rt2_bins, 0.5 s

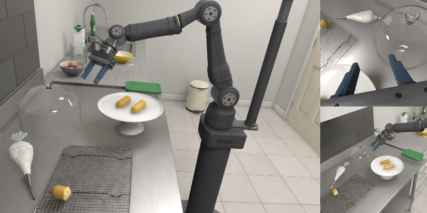R 665 160 211, 43 54 -72, 78 -63 0, 62. Camera 485 1191 613, -11 -89 -44, -99 6 11

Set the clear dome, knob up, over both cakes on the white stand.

0 213 121 132 159 103 95 111
